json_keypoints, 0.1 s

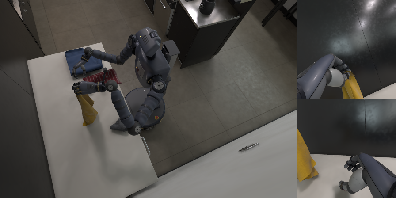R 567 -187 954, 16 77 -62, 96 1 26, 40, tips 15 19 125, 21 74 125, 4 75 125, -12 75 121, -28 77 109. L 584 87 1260, 61 -42 -68, -75 -1 -66, 0, tips 15 -50 120, 22 -59 126, 5 -57 125, -13 -52 122, -28 -54 109. Base. Camera 482 687 2252, -26 -34 -90, -91 39 11
{"right": {"points": [547.7, -279.1, 1028.5, 537.7, -187.4, 946.0, 596.0, -186.6, 962.0], "thumb": [14.9, 19.0, 124.6], "index": [20.8, 74.0, 125.4], "middle": [4.2, 74.7, 125.2], "ring": [-12.3, 75.5, 121.5], "little": [-27.7, 77.4, 109.1]}, "left": {"points": [510.8, 136.5, 1341.6, 576.2, 86.5, 1253.7, 591.1, 86.6, 1267.0], "thumb": [15.5, -49.5, 120.1], "index": [22.2, -59.0, 125.6], "middle": [4.9, -57.2, 125.2], "ring": [-12.6, -51.6, 121.8], "little": [-27.8, -54.1, 109.5]}, "base": [0.0, 0.0, 0.000]}

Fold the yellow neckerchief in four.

{"right": {"points": [546.7, -279.7, 1028.4, 536.9, -187.8, 946.1, 595.5, -187.3, 962.2], "thumb": [15.0, 18.5, 124.8], "index": [20.7, 74.2, 125.4], "middle": [4.2, 74.4, 125.3], "ring": [-13.0, 75.5, 121.4], "little": [-27.6, 77.7, 109.1]}, "left": {"points": [509.7, 135.6, 1343.1, 575.3, 84.9, 1255.8, 590.3, 85.0, 1269.4], "thumb": [20.3, -78.1, 101.7], "index": [19.3, -33.6, 113.7], "middle": [5.1, -45.5, 119.5], "ring": [-12.6, -51.8, 121.8], "little": [-27.8, -54.8, 109.5]}, "base": [-0.1, 0.0, 0.000]}
